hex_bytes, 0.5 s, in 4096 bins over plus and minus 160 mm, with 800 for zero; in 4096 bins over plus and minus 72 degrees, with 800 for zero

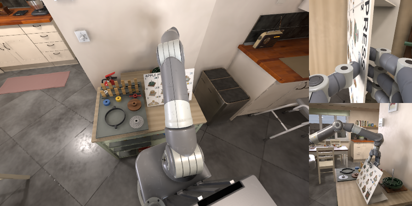R 123 651 750, 4 98 -20, -18 20 96, 0, tips 0 -12 175, 30 10 177, 0 10 177, -30 10 177. Base. Camera 907, 0 81 58, 100 0 0

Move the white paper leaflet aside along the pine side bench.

8017B97F5800800800FFA800800800800800800800800800800800800800800800
